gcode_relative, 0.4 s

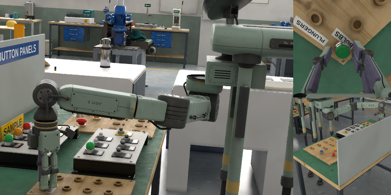R 655 473 32, 0 0 -100, -64 77 0, 46. Base. Camera 253 1642 532, 11 -97 -20, -99 -12 6

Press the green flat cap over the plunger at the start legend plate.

G91 G1 X0.0 Y0.0 Z0.0 A0.0 B0.0 C0.0 S2.5
